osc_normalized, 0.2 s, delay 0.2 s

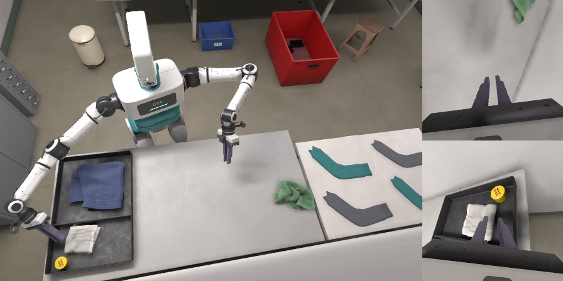R 498 -683 65, 62 27 -73, -29 -79 -54, 28. L 518 232 181, 54 -20 -82, 84 14 52, 18. Base. Camera 905 -150 1429, -38 25 -89, 44 89 7

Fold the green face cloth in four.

[-0.024, 0.112, 0.117, -0.083, 0.036, 0.039, 0.56, 0.000, 0.000, 0.000, 0.000, 0.000, 0.000, 0.72, 0.000, 0.000, 0.000]
